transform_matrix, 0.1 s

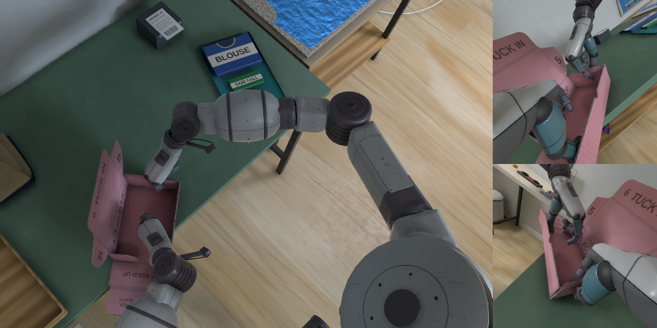R 764 -15 52, 1 1 -100, -4 100 0, 0, tips 9 51 150, 25 68 154, 9 55 78. L 652 122 46, 17 -3 -98, -97 18 -17, 40, tips 22 -16 145, 22 -99 146, 8 -54 93. Base. Camera 312 320 1509, 20 -35 -91, -71 -70 11
right matrix: -0.999 -0.041 0.007 0.764 -0.041 0.999 0.005 -0.015 -0.007 0.005 -1.000 0.052; gripper: 0.000; thumb: 0.009 0.051 0.150; index: 0.025 0.068 0.154; middle: 0.009 0.055 0.078
left matrix: -0.179 -0.969 0.172 0.652 -0.984 0.178 -0.025 0.122 -0.006 -0.174 -0.985 0.046; gripper: 0.040; thumb: 0.022 -0.016 0.145; index: 0.022 -0.099 0.146; middle: 0.008 -0.054 0.093
base: 0.000 0.000 0.000

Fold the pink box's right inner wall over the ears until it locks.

right matrix: -0.999 -0.049 -0.003 0.762 -0.049 0.999 0.000 -0.017 0.003 0.000 -1.000 0.044; thumb: 0.023 0.076 0.141; index: 0.030 0.044 0.142
left matrix: -0.179 -0.969 0.172 0.653 -0.984 0.177 -0.024 0.122 -0.007 -0.173 -0.985 0.046
